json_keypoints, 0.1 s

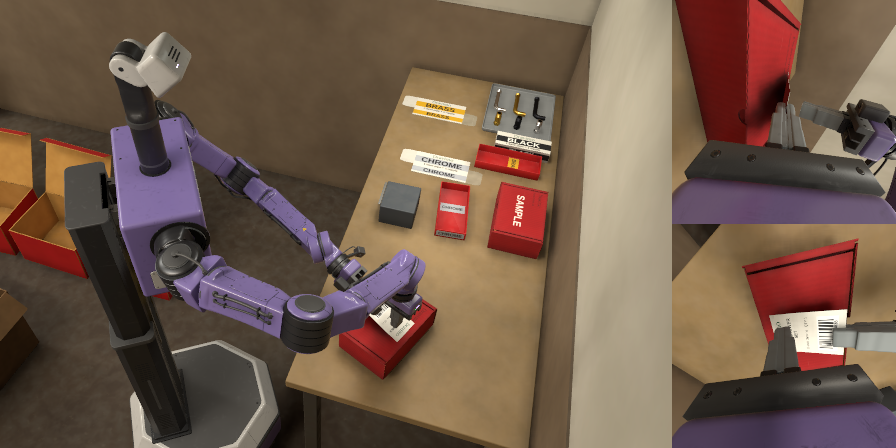R 544 -302 133, 0 0 -100, -52 85 0, 0. L 519 -221 110, 50 -80 -34, 18 -29 94, 0. Base. Camera 117 -1070 1440, 21 64 -74, 96 -29 2
{"right": {"points": [544.0, -301.7, 252.8, 549.1, -310.3, 132.8, 538.7, -293.3, 132.8]}, "left": {"points": [459.3, -124.9, 151.1, 520.7, -223.6, 119.6, 517.1, -217.6, 100.5]}, "base": [0.0, 0.0, 0.000]}

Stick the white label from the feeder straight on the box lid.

{"right": {"points": [561.9, -297.5, 223.2, 567.4, -306.2, 103.2, 557.0, -289.2, 103.2]}, "left": {"points": [457.2, -121.5, 133.0, 518.7, -220.1, 101.4, 515.2, -214.2, 82.6]}}
